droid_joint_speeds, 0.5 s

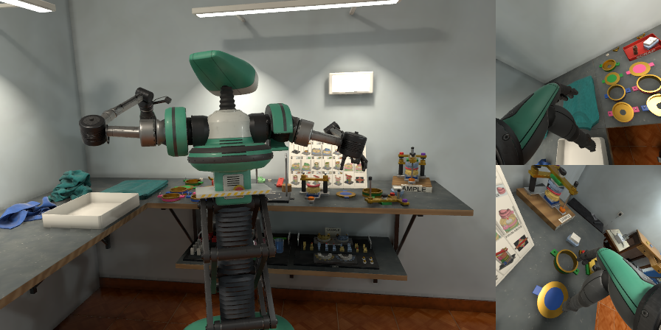R joints -43 65 54 109 40 -107 102, 278 -633 142, 0 1 -100, -36 -93 -1, 90, tips 15 -5 125, 24 99 126, 6 99 125, -10 41 65, -22 40 59. L joints 83 95 -48 130 87 -82 37, 398 332 336, 0 1 -100, -100 -1 0, 96, tips 15 12 123, 21 -106 124, 4 -106 125, -13 -107 122, -28 -104 102. Torso joints 264. Base. Camera -1461 141 523, 97 -14 -19, -15 -99 -3

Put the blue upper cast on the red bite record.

[0.01, 0.06, -0.01, -0.84, -0.02, 0.62, -0.47, 0.06, 0.000, 0.000, 0.000, 0.000, 0.000, 0.000, 0.000, 0.000, 0.000, 0.000, -0.002, 0.003, -0.001, -0.002, 0.003, 0.00, 0.00, 0.00, 0.00, 0.00, 0.00, 0.00, 0.00, 0.000, 0.000, 0.000, 0.000, 0.000, 0.000, 0.000, 0.000, 0.000, 0.000, 0.000, 0.000, 0.000, 0.000, 0.000, -0.001, 0.000, 0.000, 0.000]
